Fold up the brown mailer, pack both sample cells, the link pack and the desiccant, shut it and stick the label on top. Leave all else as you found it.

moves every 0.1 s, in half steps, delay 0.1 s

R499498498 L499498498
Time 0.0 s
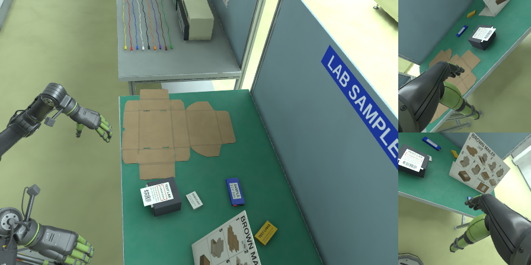C550 R428726319499600500600501492096t515488623i521606624m504606625r487607622l472604602e406706250 L419736429500600500400500509096t515512623i521394624m504394625r487393622l472396602e347742446

R499492498 L499492498
R499480498e500482503 L498478497e500482500
R498462497e500464503 L498462497e500466500
R498450497e500454503 L499448498e501454502
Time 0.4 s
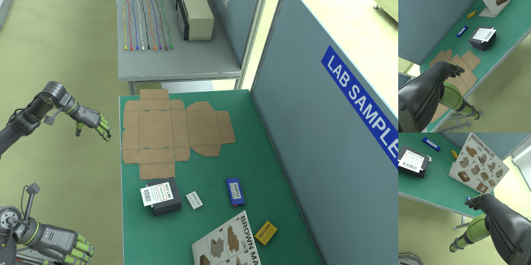C550 R428723319499600500600501492096t515488623i521606624m504606625r487607622l472604602e406705250 L419733429500600499400500509096t515512623i521394624m504394625r487393622l472396602e347740446

R498454497e501456504 L499452498e501458502
R497458500e501460504 L499456498e500462500
R497458500e501460504 L499458498e499462498
R499460498e501460502 L498462497e498464497
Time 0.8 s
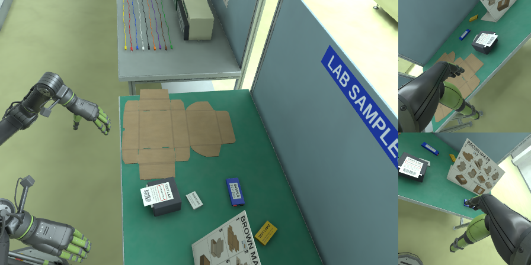C550 R428714319499600500600501492096t515488623i521606624m504606625r487607622l472604602e406695250 L419723429500600500400500509096t515512623i521394624m504394625r487393622l472396602e347730446

R498472497e502468499 L498472497e496476495
hold
hold
hold
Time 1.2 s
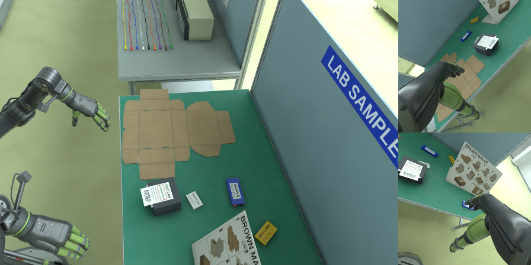C550 R428709319499600500600501492096t515488623i521606624m504606625r487607622l472604602e406689250 L419719429500600499400500509096t515512623i521394624m504394625r487393622l472396602e347725446

hold
hold
hold
B501504501
B501509502
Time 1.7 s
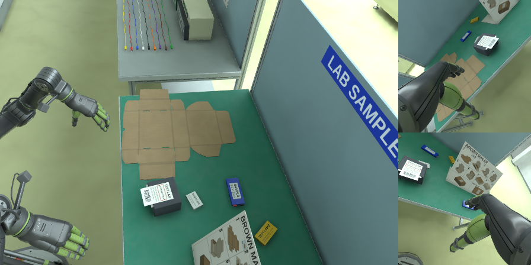C550 R428709319499600500600501492096t515488623i521606624m504606625r487607622l472604602e406689250 L419719429500600499400500509096t515512623i521394624m504394625r487393622l472396602e347725446

B502515503
B503520504
B503525505
B504530505
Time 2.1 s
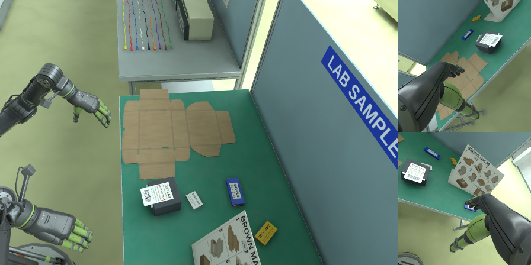C550 R430709325499600500600501493096t515488623i521606624m504606625r487607622l472604602e408689257 L419719435500600500400500508096t515512623i521394624m504394625r487393622l472396602e347725451

B505535506
B505539507
B505543509
B506547509
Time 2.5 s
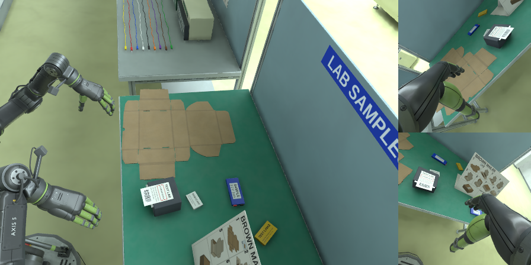C550 R433709342499600500600501494096t515488623i521606624m504606625r487607622l472604602e412689273 L420719451500600500400500506096t515512623i521394624m504394625r487393622l472396602e347725466

R497498500 B506550510
B507553510
B507556511
B507558511
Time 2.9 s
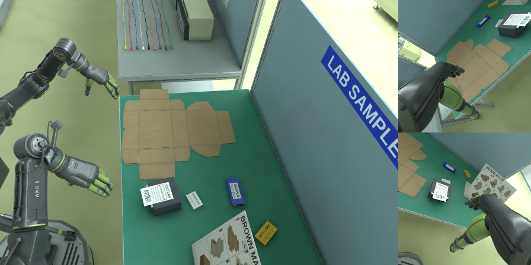C550 R436709366499600500600501497096t515488623i521606624m504606625r487607622l472604602e417689296 L420719475500600500400500503096t515512623i521394624m504394625r487393622l472396602e347725488

B507560511
B508562512
B508563512
B508562512
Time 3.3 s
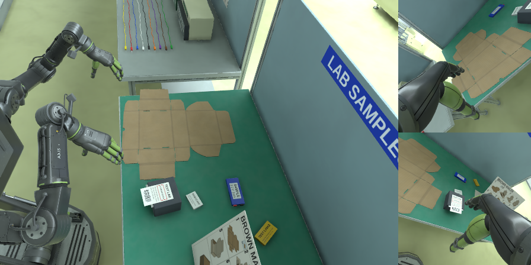C550 R440709395499600500600501501096t515488623i521606624m504606625r487607622l472604602e423689325 L420719504500600500400500500096t515512623i521394624m504394625r487393622l472396602e347725514

B508561512
L496496495 B508561512
B508560511
B507559511
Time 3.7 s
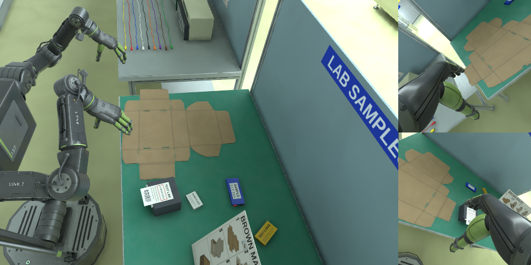C550 R442709425499600500600501504096t515488623i521606624m504606625r487607622l472604602e428689354 L419719533500600500400500496096t515512623i521394624m504394625r487393622l472396602e345725541

B507557511
B507554511
B507551510
B506548509
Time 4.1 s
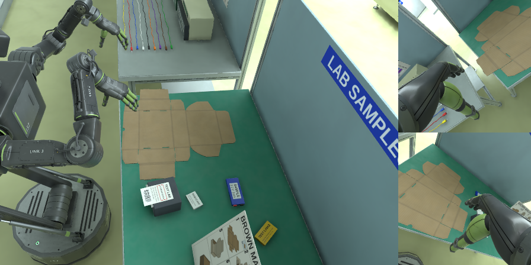C550 R444709454499600499600501508096t515488623i521606624m504606625r487607622l472604602e432689382 L417719561500600499400500493096t515512623i521394624m504394625r487393622l472396602e343725566

B505544508
B505540508
B505536507
B504531506
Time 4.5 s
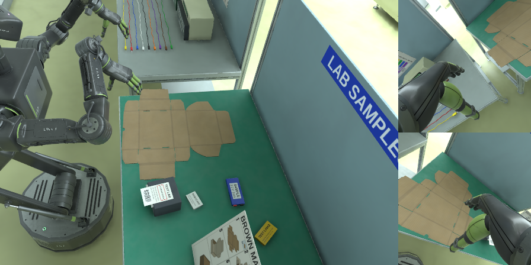C550 R444709476499600500599501510096t515488623i521606624m504606625r487607622l472604602e434689404 L414719582500600499400500491096t515512623i521394624m504394625r487393622l472396602e341725585

B503526505
B503521504
B502516503
B501510502
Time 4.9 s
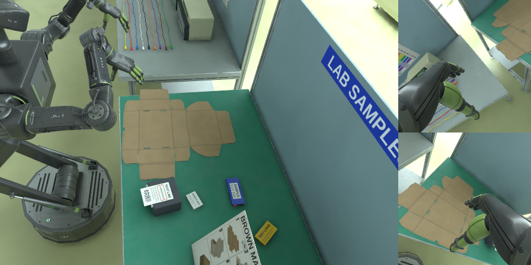C550 R444709489499600499599501512096t515488623i521606624m504606625r487607622l472604602e436689417 L413719595500600499401500489096t515512623i521394624m504394625r487393622l472396602e339725597

B501505501
hold
hold
hold
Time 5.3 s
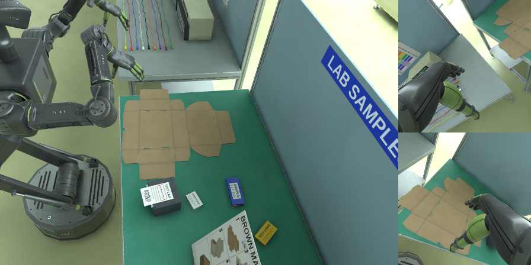C550 R444709492499600500599501512096t515488623i521606624m504606625r487607622l472604602e436689420 L412719598500600499401500489096t515512623i521394624m504394625r487393622l472396602e338725600

hold
R497498500
hold
Li501500500r500513502l500503502
